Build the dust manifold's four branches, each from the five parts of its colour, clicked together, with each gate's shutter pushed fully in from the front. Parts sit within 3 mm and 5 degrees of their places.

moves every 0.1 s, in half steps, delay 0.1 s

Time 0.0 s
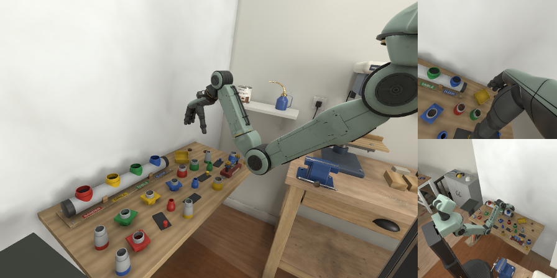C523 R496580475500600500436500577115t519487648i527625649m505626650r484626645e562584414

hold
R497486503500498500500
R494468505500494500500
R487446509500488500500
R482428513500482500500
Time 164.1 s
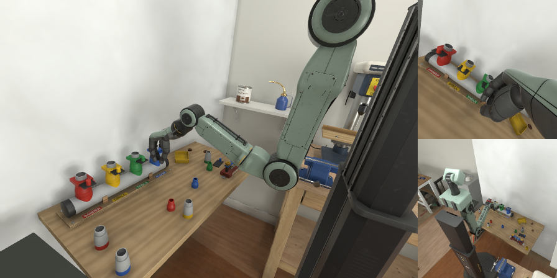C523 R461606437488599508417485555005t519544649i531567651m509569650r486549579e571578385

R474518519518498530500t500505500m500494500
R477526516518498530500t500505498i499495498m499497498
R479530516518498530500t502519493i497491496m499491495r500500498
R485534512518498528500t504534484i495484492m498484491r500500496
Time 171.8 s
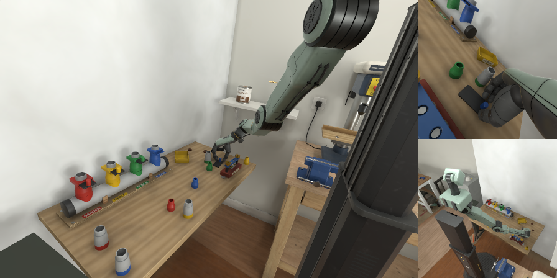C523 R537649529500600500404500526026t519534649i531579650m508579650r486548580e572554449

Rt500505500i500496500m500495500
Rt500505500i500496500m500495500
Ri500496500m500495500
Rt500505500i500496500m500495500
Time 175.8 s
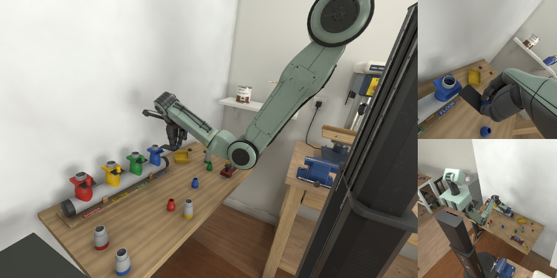C523 R471606467500600500535499594006t520544649i530571650m508568650r486552568e538570400

R494516500
R500504500501502502500t500509497m500496498
Rt499507498i500496498m500497498
hold
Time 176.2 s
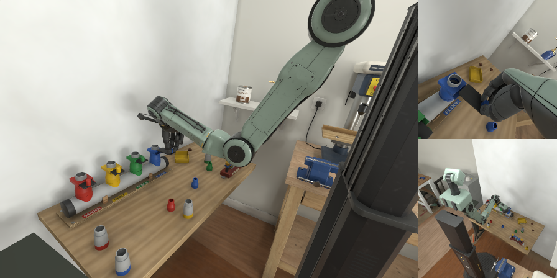C523 R470609466500600500539500592006t519544649i531570650m508568650r486552568e538570400

R498502499499500498500t500507498
R495512497500504494500i499496499m500496499
R495520497502506491500
R495522497502504493500
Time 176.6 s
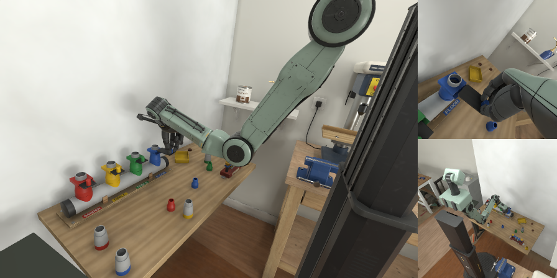C523 R469611466503600501541498591006t519544649i531570649m508569650r486552568e535569401

R498520499
R502512499
Rt501508498
hold
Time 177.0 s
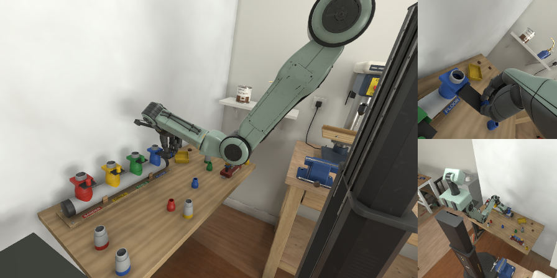C523 R469614466505600501542497591006t519544649i531570650m508569650r486552568e535569401

hold
R500500500498506501500m499495498
R501500502498512501500
R499500502498508501500
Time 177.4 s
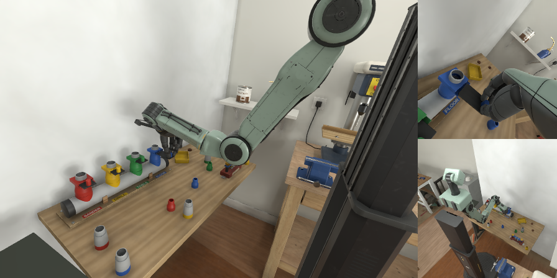C523 R469614466505600501545497589006t519544649i531570650m508568650r486552568e534568401

R497498503
R491498506t501507498m500497498
R487500507
R491500504
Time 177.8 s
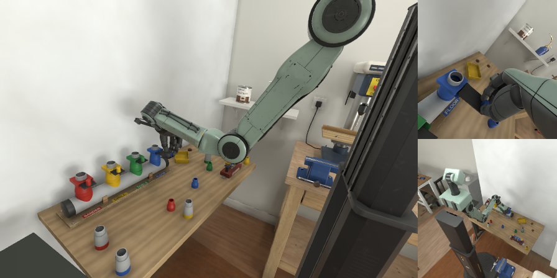C523 R468614467504600500547498588006t519544649i531570650m507568650r486552568e532567403

hold
hold
hold
R491500504
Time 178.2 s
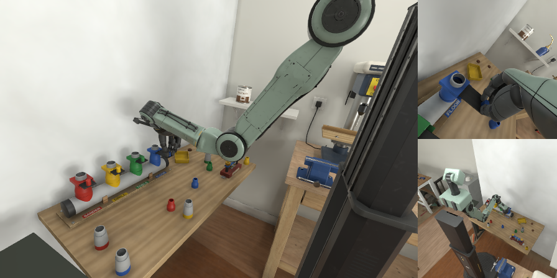C523 R467614467504600500547498588006t519544649i531570650m507568649r486552568e532567403

R482500511501500502500
R474500517
R470500518502500501500
R468498519503500503500
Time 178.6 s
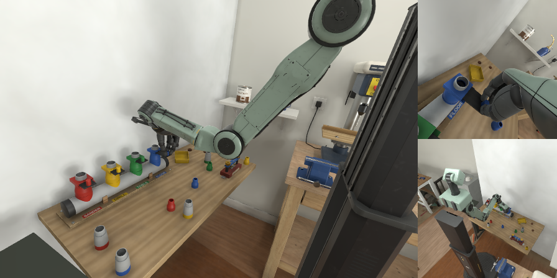C523 R462614470504600500547498588006t519544649i531570650m507568649r486552568e527564405

R473500515
R481498513501500504500
R487500507
R495500503
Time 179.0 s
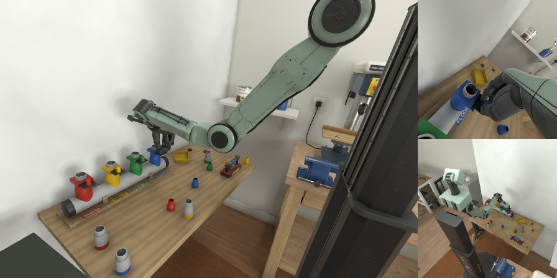C523 R457614473502600501547498588006t519544649i531570650m507568649r486552568e523561407

hold
hold
R498500501
Rt501506498m500498499
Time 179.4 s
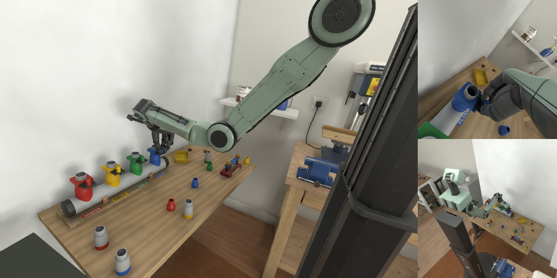C523 R457614473501600501547498588006t519544649i531570650m507568649r486552568e523561407

Rt500502500i500499500m500499500
Rt500499500i500501500m500501500
hold
Rt500499500i500501500m500501500
Ri500501500m500501500
Rt500497500i500503500m500504500
hold
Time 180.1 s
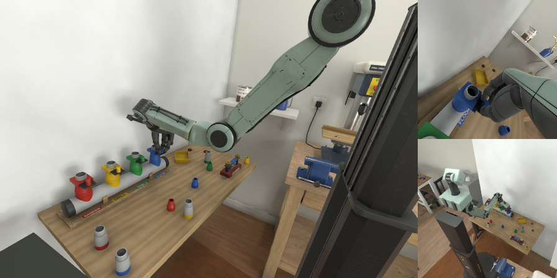C523 R457614473501600501547498588010t518542649i531572650m507570650r486552568e523561407

Ri500501500m500503500
Rt501498500i500499500r500498504
Ri500499500r500497508
R502496499m501500500r500497508
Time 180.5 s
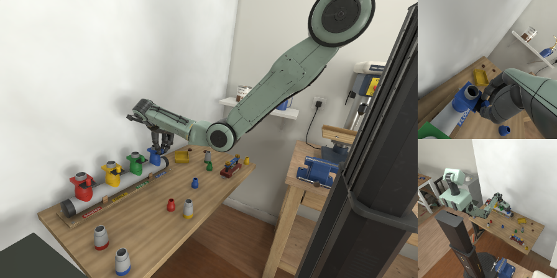C523 R456614474501600501547498588015t519539649i531573650m507573650r486551570e523561407

R502488499r500499506
R500474500r500499504
R500460500r500500503
R500452500
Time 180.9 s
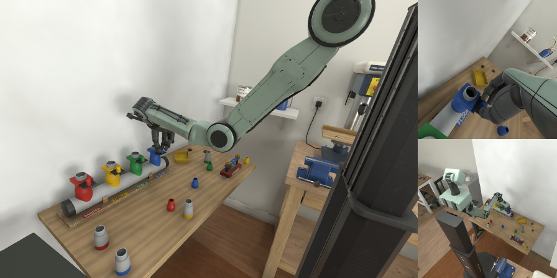C523 R457610474501600501547498588016t519538649i531573650m508573650r487548578e523561407

R500456500r500500501
R500472500
hold
hold
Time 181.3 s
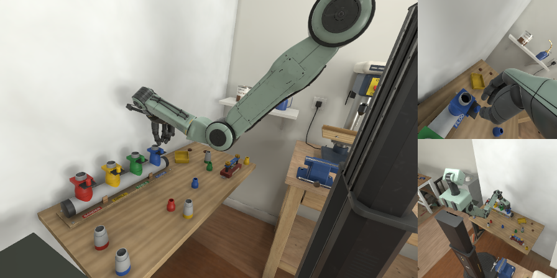C523 R457602473501600501547498588016t519538649i531573650m508573650r487548580e522560408

hold
R499494480500496500500t500497500i500504500m500504500
R498492455500492500500t500494500i500507500m500507500
R506504430500486500500t500491500i500510500m500510500
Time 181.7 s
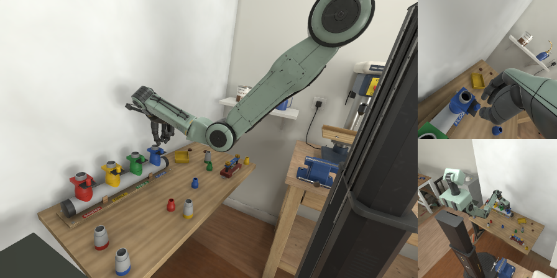C523 R456601469501600501544498590022t519536649i531577650m508577649r487548580e523562405

R516518413500480500500t500489499i500511500m500510500
R525528408500478500500m500507500
R531534413498476501500t500495500
R534540419498476501500
